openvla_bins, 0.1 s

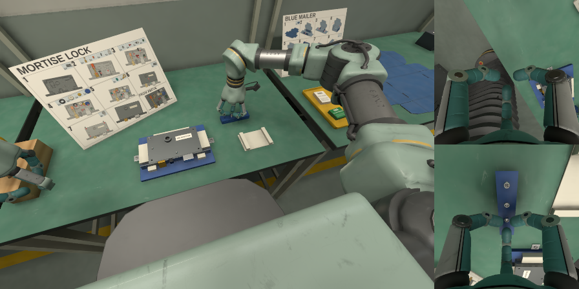R 60 -127 702, 0 57 82, -23 80 -55, 15, tips 0 -15 132, 13 8 132, -14 8 133. L -408 93 381, 0 57 82, -33 -78 54, 25, tips 0 21 132, 18 -10 133, -18 -10 133. Base. Camera 537, 0 -57 -82

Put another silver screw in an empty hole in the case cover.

129 128 129 128 128 128 27 128 128 128 128 128 128 128 128 128 128 128 128 128 128 128 45 128 128 128 128 128 128 128 128 128 128 128 128
